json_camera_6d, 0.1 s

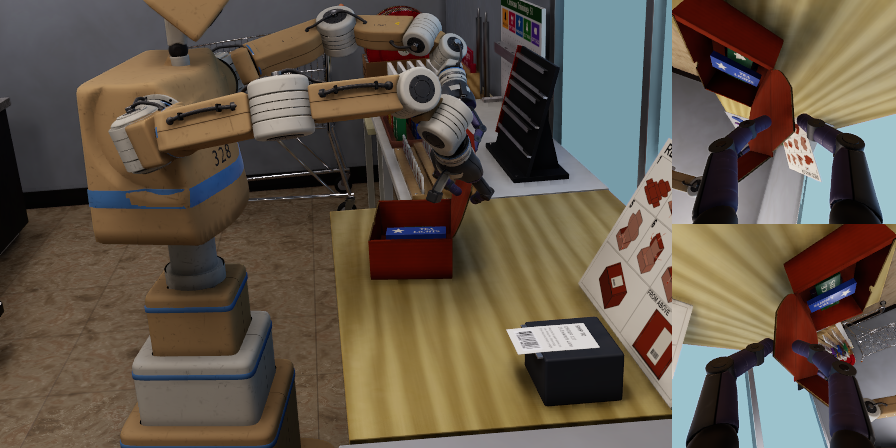R 229 -53 1524, 26 43 86, -81 -39 44, 19, tips 0 -19 145, 0 17 145. L 272 -170 1835, 9 91 -41, 92 8 38, 30, tips 0 23 146, 0 -23 147. Base. Camera 669, -7 -94 -34
{"right": {"position": [0.229, -0.053, 1.524], "rotation": [-0.526, 0.814, -0.247, -0.809, -0.389, 0.441], "gripper": 0.019, "thumb": [0.000, -0.019, 0.145], "index": [0.000, 0.017, 0.145]}, "left": {"position": [0.272, -0.170, 1.835], "rotation": [-0.382, 0.411, 0.828, 0.920, 0.082, 0.383], "gripper": 0.030, "thumb": [0.000, 0.023, 0.146], "index": [0.000, -0.023, 0.147]}, "base": [0.000, 0.000, 0.000]}

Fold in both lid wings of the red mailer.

{"right": {"position": [0.230, -0.055, 1.530], "rotation": [-0.526, 0.815, -0.245, -0.808, -0.389, 0.442], "gripper": 0.030, "thumb": [0.000, -0.024, 0.146], "index": [0.000, 0.023, 0.146]}, "left": {"position": [0.271, -0.167, 1.829], "rotation": [-0.381, 0.413, 0.827, 0.920, 0.081, 0.383], "gripper": 0.030, "thumb": [0.000, 0.024, 0.146], "index": [0.000, -0.023, 0.146]}, "base": [0.000, 0.000, 0.000]}
